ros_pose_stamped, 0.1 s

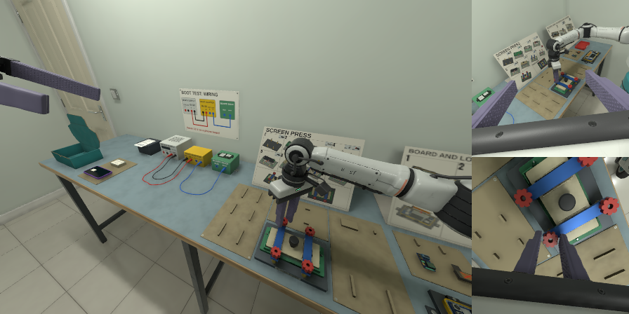R 500 -222 65, 0 0 -100, -30 96 0, 33. L 463 217 471, 12 -92 -38, -99 -14 3, 128. Base. Camera 160 -12 506, 87 -12 -48, -13 -99 0
right_pose: {position: {x: 0.4997, y: -0.2223, z: 0.0651}, orientation: {x: -0.149, y: 0.989, z: 0.001, w: 0.002}}
right_gripper: {position: 0.0327}
left_pose: {position: {x: 0.4627, y: 0.2175, z: 0.4710}, orientation: {x: 0.634, y: -0.539, z: 0.409, w: 0.374}}
left_gripper: {position: 0.1280}
base: {forward: 0.0000, left: 0.0000, turn_left: 0.000}

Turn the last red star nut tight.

right_pose: {position: {x: 0.4997, y: -0.2222, z: 0.0631}, orientation: {x: -0.180, y: 0.984, z: -0.003, w: 0.000}}
right_gripper: {position: 0.0292}
